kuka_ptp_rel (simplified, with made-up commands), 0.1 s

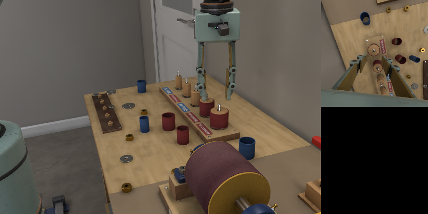R joints 99 32 105 1 43 -80, -88 -728 927, 1 0 -100, 34 94 0, 59. Torso joints 20. Base. Camera -930 -314 1300, 88 -24 -41, -29 -95 -6

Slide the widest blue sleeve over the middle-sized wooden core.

PTP_REL {A1 1.73, A2 0.61, A3 -0.67, A4 0.00, A5 0.06, A6 -1.74}
